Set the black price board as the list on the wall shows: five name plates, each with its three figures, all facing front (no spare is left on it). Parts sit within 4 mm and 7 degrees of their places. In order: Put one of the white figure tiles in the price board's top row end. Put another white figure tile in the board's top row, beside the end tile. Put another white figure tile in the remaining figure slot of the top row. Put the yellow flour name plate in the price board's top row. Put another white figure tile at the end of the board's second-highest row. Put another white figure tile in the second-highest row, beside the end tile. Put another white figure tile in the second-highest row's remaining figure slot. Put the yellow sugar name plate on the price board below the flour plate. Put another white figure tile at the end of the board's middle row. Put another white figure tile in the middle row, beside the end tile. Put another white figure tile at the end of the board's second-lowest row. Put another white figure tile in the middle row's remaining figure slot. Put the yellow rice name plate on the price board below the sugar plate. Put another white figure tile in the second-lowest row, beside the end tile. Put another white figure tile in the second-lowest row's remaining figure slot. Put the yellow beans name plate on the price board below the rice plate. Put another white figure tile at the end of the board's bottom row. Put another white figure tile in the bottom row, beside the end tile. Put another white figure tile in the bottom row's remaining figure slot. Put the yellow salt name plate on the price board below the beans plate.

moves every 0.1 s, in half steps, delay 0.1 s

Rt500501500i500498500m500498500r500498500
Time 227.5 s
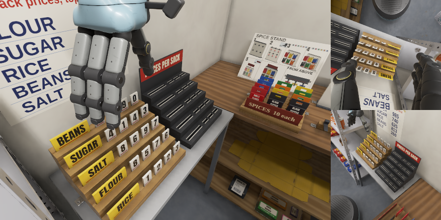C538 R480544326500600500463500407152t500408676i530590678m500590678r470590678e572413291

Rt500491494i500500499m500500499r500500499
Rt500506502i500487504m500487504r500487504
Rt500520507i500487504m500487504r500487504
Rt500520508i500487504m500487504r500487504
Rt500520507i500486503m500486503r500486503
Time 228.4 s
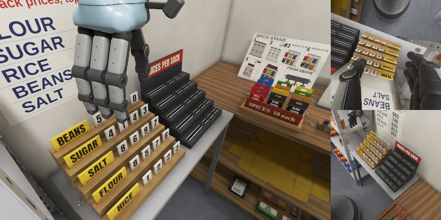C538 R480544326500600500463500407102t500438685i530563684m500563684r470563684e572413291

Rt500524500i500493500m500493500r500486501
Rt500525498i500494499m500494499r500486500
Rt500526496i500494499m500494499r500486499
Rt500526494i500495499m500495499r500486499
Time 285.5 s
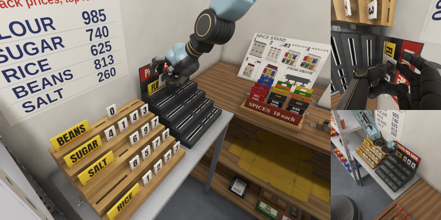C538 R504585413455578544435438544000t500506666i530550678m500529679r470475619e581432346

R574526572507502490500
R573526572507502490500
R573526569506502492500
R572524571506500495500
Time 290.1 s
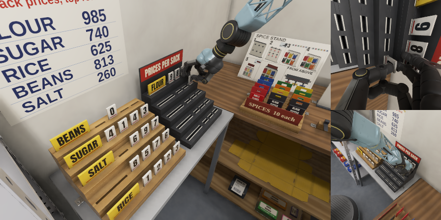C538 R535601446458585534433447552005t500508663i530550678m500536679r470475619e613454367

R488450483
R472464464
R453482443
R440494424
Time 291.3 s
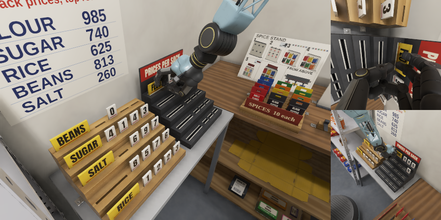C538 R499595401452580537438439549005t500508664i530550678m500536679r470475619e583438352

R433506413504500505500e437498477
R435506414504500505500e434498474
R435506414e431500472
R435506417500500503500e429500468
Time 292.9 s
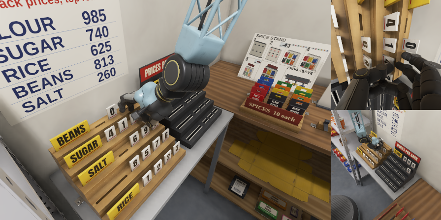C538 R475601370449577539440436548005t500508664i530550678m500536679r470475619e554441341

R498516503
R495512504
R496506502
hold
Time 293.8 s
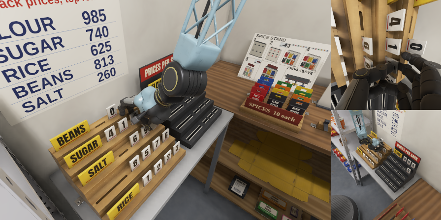C538 R475604371449577539440436548002t500508664i530550678m500533679r470475619e553443343

Rm500495500
Rm500494500
Rt500499501m500494499
Rt500498502m500493499
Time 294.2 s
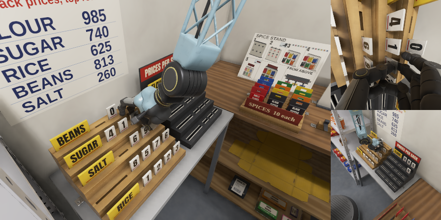C538 R475604371449577539440436548000t500508664i530550678m500529680r470475619e553443343

Rt500497502m500494498
Rt500497503
hold
hold
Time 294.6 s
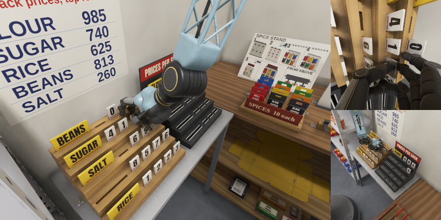C538 R475604371449577539440436548000t500506666i530550678m500528679r470475619e553443342

R500486500
R503468500
R510448497
R520440497
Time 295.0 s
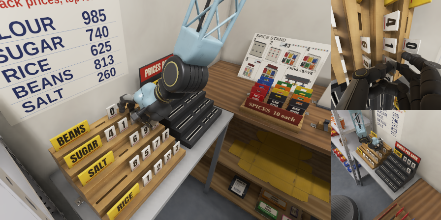C538 R476598370449577539440436548000t500505667i530550678m500528679r470475619e555438339

R538440519
R557452544
R564474567501500498500e570484521
R561496578504500495500e558500532
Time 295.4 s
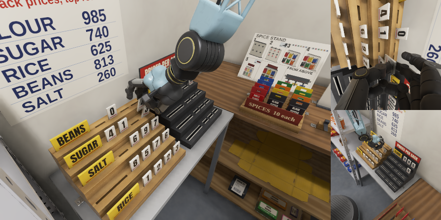C538 R488588381450577540439436548000t500504667i530550678m500528679r470475619e568430338

R559508581505500494500e545508530
R559508581506500492500e533508523
R561506582506500492500e525506517
R561508582507502490500e519506515
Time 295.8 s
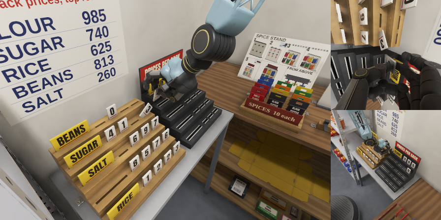C538 R499589396454578542436438545000t500504667i530550678m500528679r470475619e576431343

R561510582509502489500e515508514
R562508580509502489500e515510514
R560506579507502490500e517512518
R562508580506502492500e521514521
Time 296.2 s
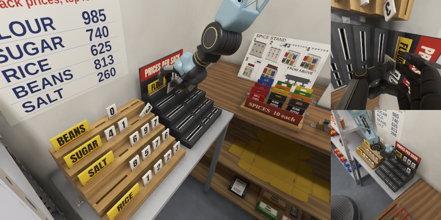C538 R512591413460579547432440543000t500504667i530550678m500528679r470475619e580434347

R561510582505500494500
R559510581
R552510570501502498500
R543512556
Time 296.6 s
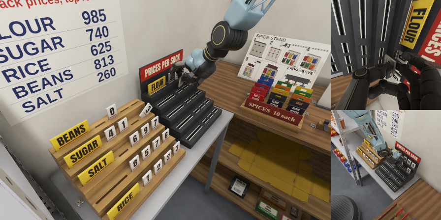C538 R526594431463579549430442542000t500504667i530550678m500528679r470475619e588438353

R524516531
R512520514
R502514504
hold
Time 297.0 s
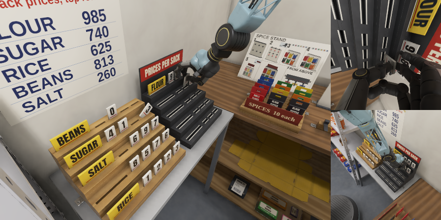C538 R528597435463579549430442542000t500504667i530550678m500528679r470475619e591442357

hold
R501498498
hold
hold
R499498502496500495500
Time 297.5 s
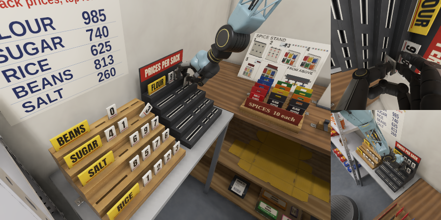C538 R528597434463579549430442542000t500504667i530550678m500528679r470475619e591442357

R497496500493502487500e453488479
R494496501489504481500
R493496500489504481500
R493498502
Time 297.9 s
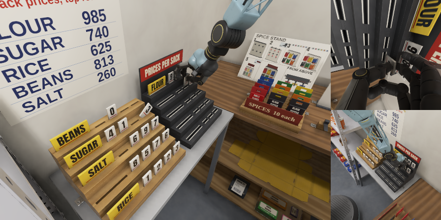C538 R528597435471585545426451546000t500504667i530550678m500528679r470475619e579440352

R494506501
R496510502
R495510504
R496506499
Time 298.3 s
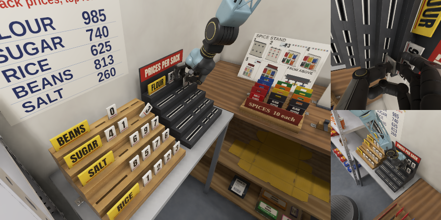C538 R526598435474586544425454547000t500504667i530550678m500528679r470475619e575441352

R498504496
R498504493
R498504496497500500500
R502504501491500505500
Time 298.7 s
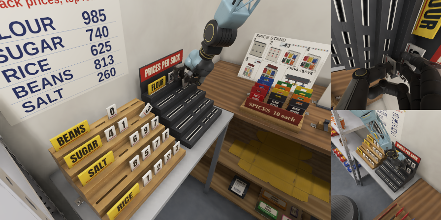C538 R526599434474586543425454548000t500504667i530550678m500528679r470475619e575441352

R505506506487498510500
R509508512486498512500
R506506512486498512500
R504506508486500512500
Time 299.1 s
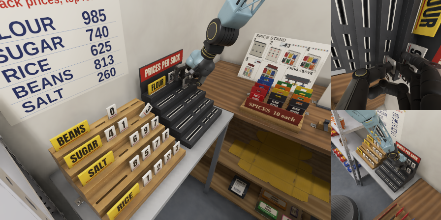C538 R526601436468588534428454552000t500504667i530550678m500528679r470475619e589445359

R504508505490500510500
R503510502
R499506502498498503500
hold
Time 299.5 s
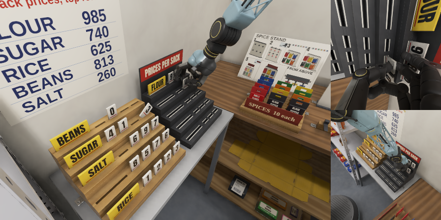C538 R527602437464588530430453554000t500504667i530550678m500528679r470475619e596449362

hold
hold
Rt500504496m500504500
Rt500506495
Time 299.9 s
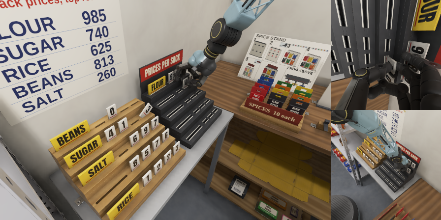C538 R527602437463588530430453554000t500505667i530550678m500528679r470475619e597449363

Rt500506494m500503499
Rt500506494i500501499m500503499
Rt500503497m500503499
Rt500501500m500505500
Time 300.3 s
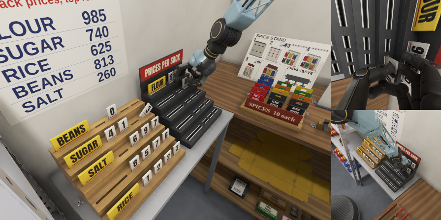C538 R527603437463588530430453554000t500510661i530550678m500533678r470475619e597449363

Rt500498503m500506501
Rt500496503m500506501
Rt500497503i500499501m500506501
Rt500498501
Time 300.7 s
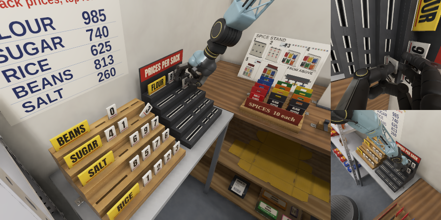C538 R527603437463588530430453554002t500509663i530551678m500534678r470475619e597449363

hold
hold
R499476502m500505501
R500454497m500504501
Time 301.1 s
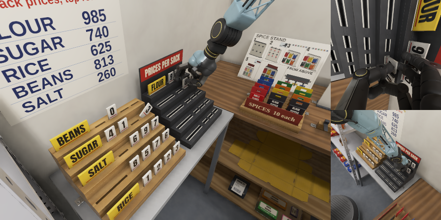C538 R527599437463588530430453553007t500508664i530550678m500538679r470475619e597448362

R503452477
R501470453m500499500
R484492429m500498499
R463506414500500503500
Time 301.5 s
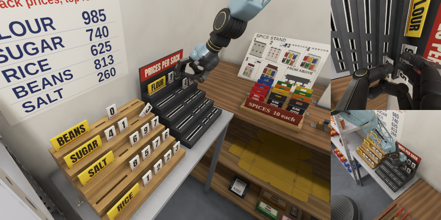C538 R526594428463588530430453554007t500508664i530550678m500538679r470475619e596440356

R449516405504500505500
R446520406505500509500
R446520406509500512500e492508507
R446520406507500513500e497516513
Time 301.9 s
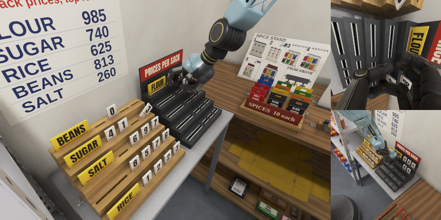C538 R515598408458584534433446552006t500507664i530550678m500536678r470475619e592439354

R446520406507500513500e491524518
R444520406507500513500e481528518
R445520407507500510500e468530516
R447522411505500509500e454528510
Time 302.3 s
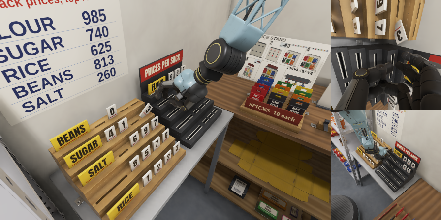C538 R503602388451578538439438549006t500507664i530550678m500536678r470475619e588444358

R451518422504498505500e448522503
R462516435e451516498
R474512455
R484512472
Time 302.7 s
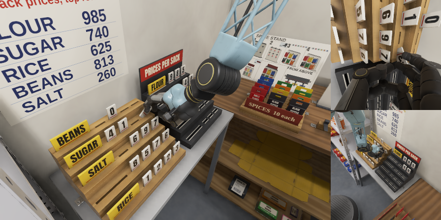C538 R495605374449577539440436547006t500507664i530550678m500536678r470475619e577447357

R493508487
hold
hold
hold
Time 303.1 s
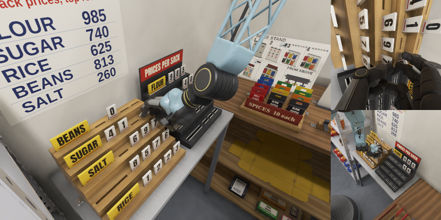C538 R494606373449577539440436547006t500507664i530550678m500536678r470475619e576448358

Rt500502499
hold
R500500500
Rt500501499
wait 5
R500508500
R500518497
R500524497
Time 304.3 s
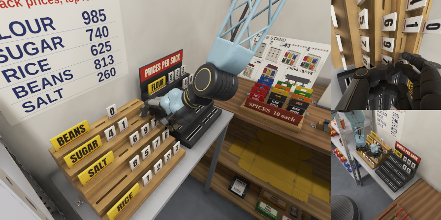C538 R494608373449577539440436547004t500509662i530550678m500536678r470475619e575450359

R500522500
R499516502
R495512504
hold
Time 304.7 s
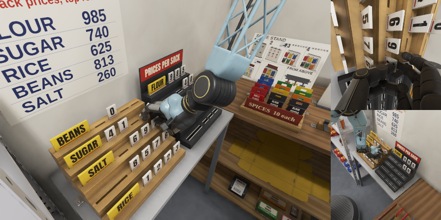C538 R494612373449577539440436547004t500509662i530550678m500536678r470475619e574454361

hold
hold
Rm500496501
Rm500497501
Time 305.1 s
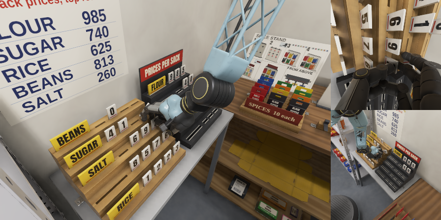C538 R493612373449577539440436547003t500509662i530550678m500536678r470475619e574454361

Rm500497501
Rm500496500
Rm500496500
Rm500495500
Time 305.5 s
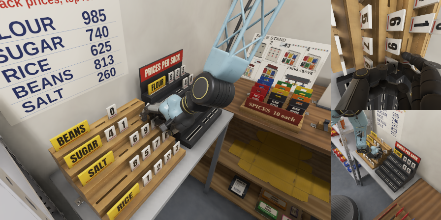C538 R493612373449577539440436547000t500509662i530550678m500532679r470475619e574454361

Rt500499501m500495500
Rt500499502
Rm500495499
Rt500499502m500496499
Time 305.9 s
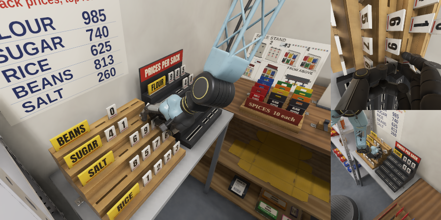C538 R493612373449577539440436547000t500508664i530550678m500530680r470475619e574454361

Rt500499502
hold
R500500500
R500486500
R500470500
R500450503e518456476
R505438509
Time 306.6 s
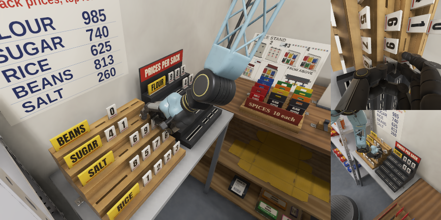C538 R493606373449577539440436547000t500508665i530550678m500530680r470475619e576448358

R520438533
R534448554501500498500
R545468573504500495500
R551488582506502492500
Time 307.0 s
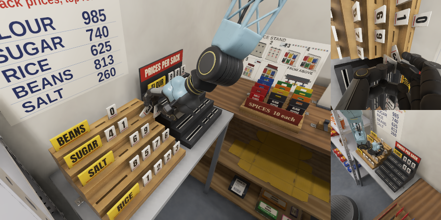C538 R498596381450577540439436547000t500508665i530550678m500530680r470475619e584438352

R551498585510502490500
R551500582511502489500e512498501
R551500582511502489500e509500502
R552502583511502489500
